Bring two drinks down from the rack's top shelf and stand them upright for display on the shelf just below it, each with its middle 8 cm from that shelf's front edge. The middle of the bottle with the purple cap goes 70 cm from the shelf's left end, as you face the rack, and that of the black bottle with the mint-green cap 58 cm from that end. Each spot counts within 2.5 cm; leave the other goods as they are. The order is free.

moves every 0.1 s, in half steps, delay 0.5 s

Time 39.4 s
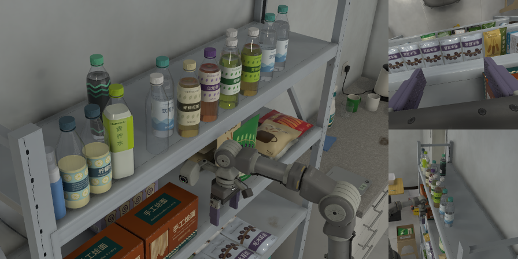C532 R532771558500600500438500422094e606724519

hold
R510500492
R525498482
R545490476502500504500
R566474477506502509500
R582454489513504517500
R591434501520506524500
R590424506525504529500
R582420503527502533500
R567420498529500534500
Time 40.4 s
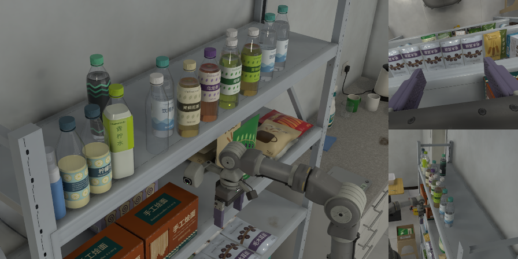C532 R536770555499600501438500422094e609723517

R546420493529498534500
R523412493529494534500
R502402497529492534500
R482388506528492536500
R469378512528492536500
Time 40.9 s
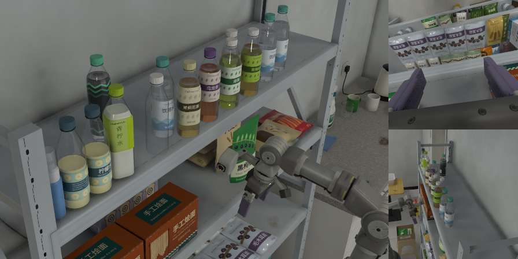C532 R553757555480597516436500423094e631725504

R456372518527492537500
R446370519525490536500
R438368521525490536500
R434368520523490535500
R431372521521492534500
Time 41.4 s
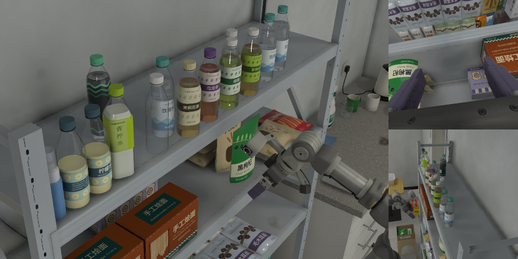C532 R556737554456583534439500421094e644729496

R432380519520492533500
R440396517518492528500
R454418514514494523500
R469448509510496515500
R482472506
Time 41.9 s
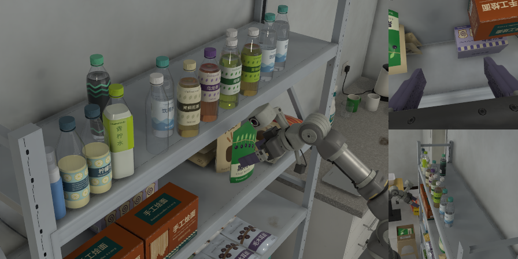C532 R545710558435563543445500417094e640727500

hold
hold
hold
hold
hold
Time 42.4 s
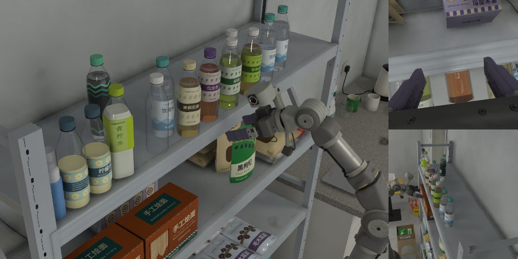C532 R536691561424547546448500414094e631725505

R500492500e504492500
R500480500e504480500
R500462500e504462500
R500448500e500450500
R500434500e493442503
R500430500e491442504
R500434500e495444504
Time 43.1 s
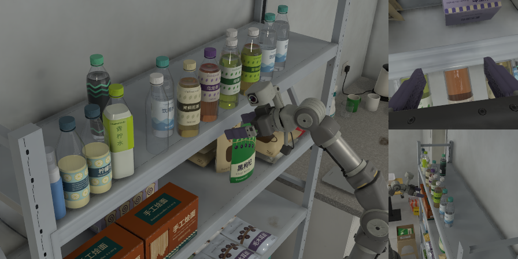C532 R535691562424546546448500414094e631724505

R500440500e499444502
R500442500e500444500
R500444500e503444499
R500444500e503444499
R500444500e503444499
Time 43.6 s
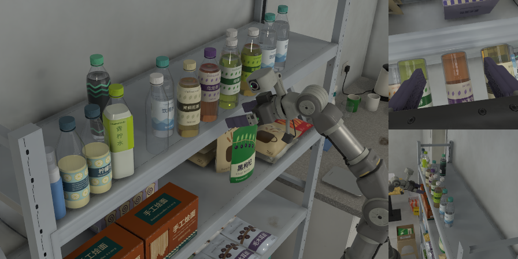C532 R535680562424546546448500414094e630714506

R502444501e501444498
R500444500e502446497
R500452500e508446495
R500462500e511454493
hold
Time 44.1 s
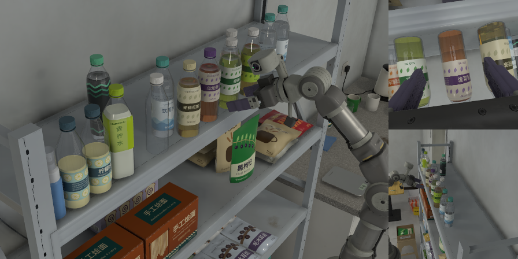C532 R535668562424546546449500414094e630703506

hold
hold
R498498499
hold
hold
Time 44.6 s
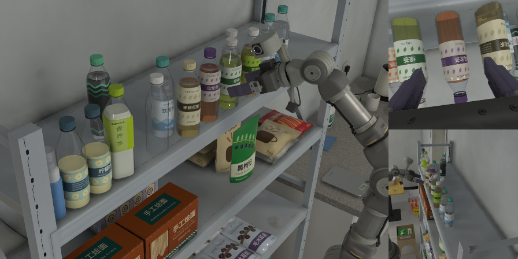C532 R535657562424546546448500414094e630691506

hold
R485510510498504496500
R464522520495506492495
R442536533491510488500
R428540541490512485500
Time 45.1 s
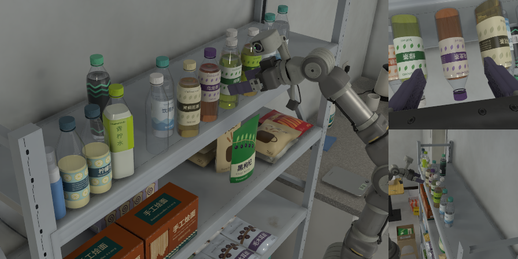C532 R535656562424546546448500414094e631690505

R429534543491512488500
R435522542496508491500
R441512539
R447504538500502500500
R450500535
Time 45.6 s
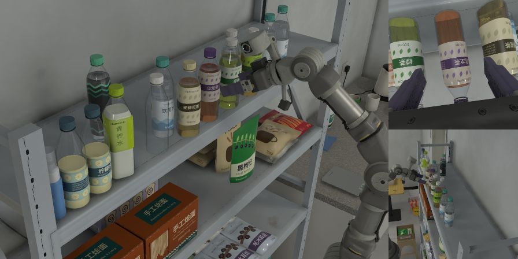C532 R529660565428551547445499416094e626689507

R457498532
R470498522
hold
hold
R503498499500500500460
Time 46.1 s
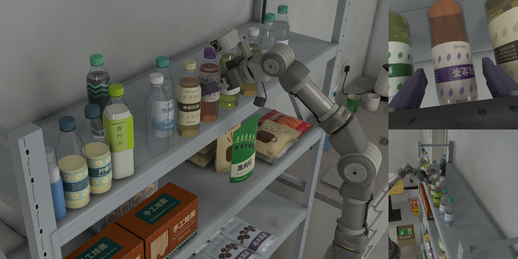C532 R516664574433556549441500419089e611688515

R503498499500500500460
R500500500500500500460
R500500500500500500460
R501500498500500500460
R500500500500500500490
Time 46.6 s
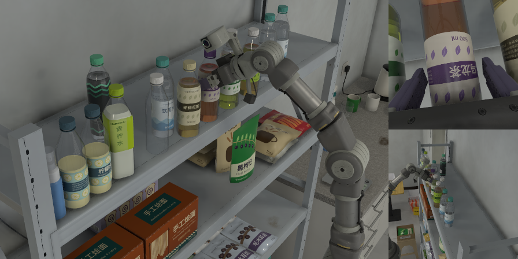C532 R511664577433556549441500419089e605689519

R500498500500500500490
R500492500500500500490
R502484501
R503476499
R503474499
hold
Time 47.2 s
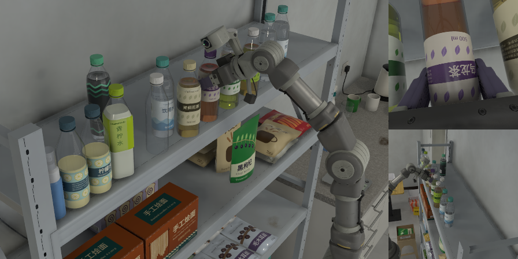C532 R511664577433556549441500419068e605689519

R501486498
hold
hold
hold
hold
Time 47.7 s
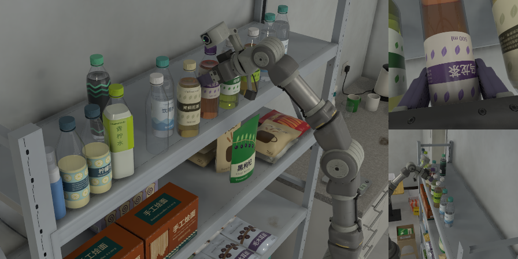C532 R511661577433556549441500419068e602689521

hold
hold
R504496498
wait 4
R520496486
R543496472
R577490454
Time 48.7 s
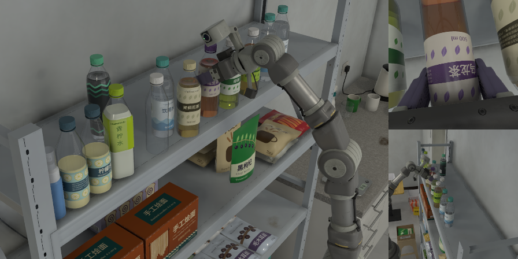C532 R511660577433556549441500419068e601690522

R605488447500498500500
R610492457500496500500
R602508475500494500500
R583540494
R568574508
R553606513
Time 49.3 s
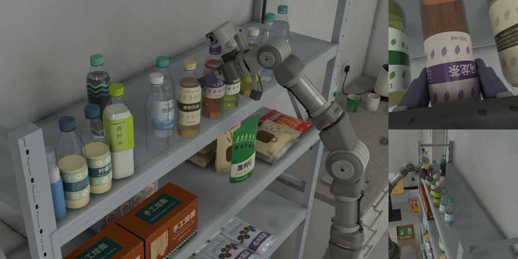C532 R516660574433556549441500419068e607688518

R543624517
R531636519498502499500
R524640522498504499500
R518642520498506499500
R515642521501506498500
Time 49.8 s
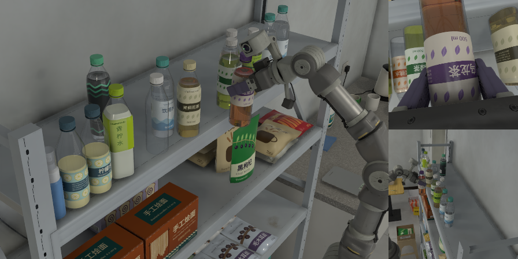C532 R536664569431555547444500417068e628689506

R513640522501508498500
R509640524500508500500
R505640526498510499500
R501640529498510499500
R496640530499510497500
